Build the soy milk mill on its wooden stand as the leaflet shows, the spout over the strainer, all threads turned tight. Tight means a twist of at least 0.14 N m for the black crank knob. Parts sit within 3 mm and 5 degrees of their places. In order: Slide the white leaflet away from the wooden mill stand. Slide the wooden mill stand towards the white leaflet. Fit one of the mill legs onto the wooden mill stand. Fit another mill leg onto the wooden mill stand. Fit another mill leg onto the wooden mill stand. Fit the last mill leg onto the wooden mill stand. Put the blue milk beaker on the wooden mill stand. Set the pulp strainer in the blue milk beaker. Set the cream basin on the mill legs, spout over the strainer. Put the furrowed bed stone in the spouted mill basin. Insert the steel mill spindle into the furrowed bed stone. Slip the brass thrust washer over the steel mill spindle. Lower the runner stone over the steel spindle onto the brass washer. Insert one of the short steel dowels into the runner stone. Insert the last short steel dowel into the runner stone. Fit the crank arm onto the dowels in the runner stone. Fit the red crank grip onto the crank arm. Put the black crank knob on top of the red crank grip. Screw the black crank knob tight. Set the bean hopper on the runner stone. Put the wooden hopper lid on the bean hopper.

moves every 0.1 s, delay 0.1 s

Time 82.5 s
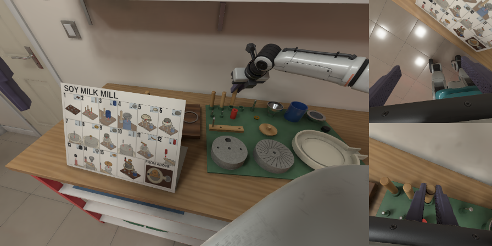C543 R562587408495579562600500507019e612531308 L427532285500600500586500550128e404479215 E470543

R479452499500496500500
R469460498500494500500
R460467497500493500500
R453478496500492499500
R448487496500491500500
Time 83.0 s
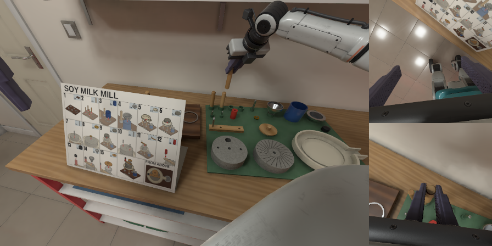C543 R548567407490579561599500516019e607526313 L427532285500600500586500550128e404479215 E470543

R447495495500491501500e477487514
R446501495500490501500
R446505495501490500500
R446509495500490500500
R447511495500491500500
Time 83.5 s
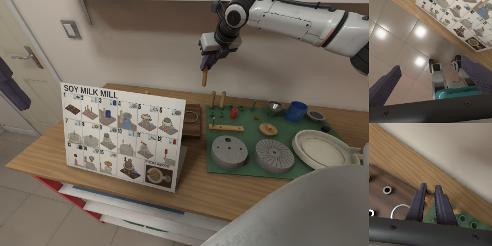C543 R516565404479579558594500535019e590519323 L427532285500600500586500550128e404479215 E470543

R448513495500491501500e470497513
R450517495501491501500e470499512
R452522495501491501500e471503511
R458530495500492500500
R466534496500493500500
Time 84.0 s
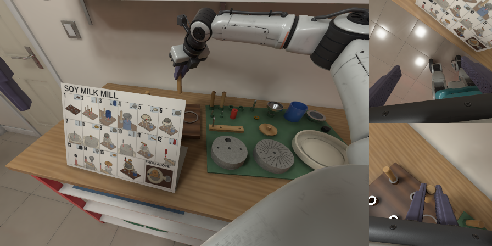C543 R491573401470579554587500549019e577519328 L427532285500600500586500550128e404479215 E470543

R479533498
R491526499500498501500
R498515499
hold
hold
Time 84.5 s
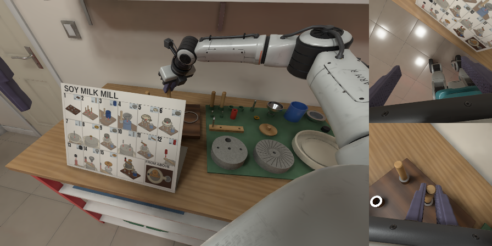C543 R481588400466579551584501555019e570526331 L427533285500600500586500550128e404479214 E470543

hold
R500501500
R500504500
R500505500
R501505500501500500500
R501506500
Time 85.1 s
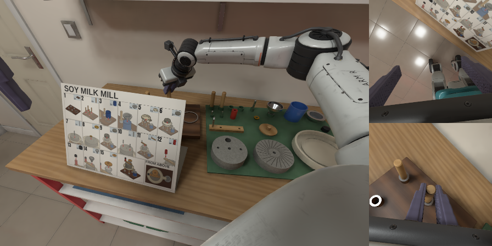C543 R481589400466579551584501555019e570526331 L427533285500600500586500550128e404479214 E470543

R500506500
R500506500
R500506500
R500508500
R500510500
